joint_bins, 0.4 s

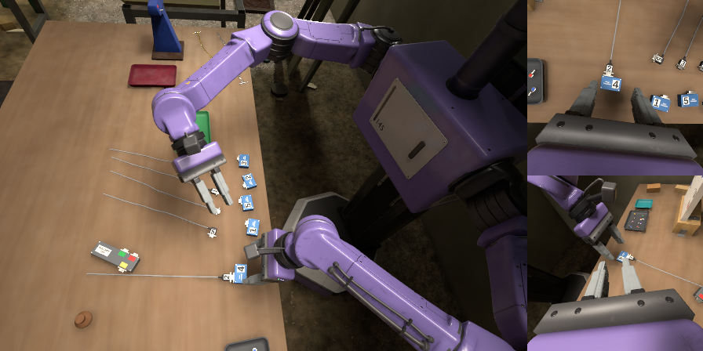R joints 97 17 78 57 131 84 -105, 580 46 170, -25 78 -57, 95 31 0, 27. L joints 100 56 73 118 48 70 33, 538 163 62, 47 -15 -87, -31 -95 0, 61. Torso joints 663. Camera 625 302 705, -25 -48 -84, -95 30 11

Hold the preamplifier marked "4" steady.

128 129 128 129 128 127 128 73 115 124 123 117 119 111 134 165 128
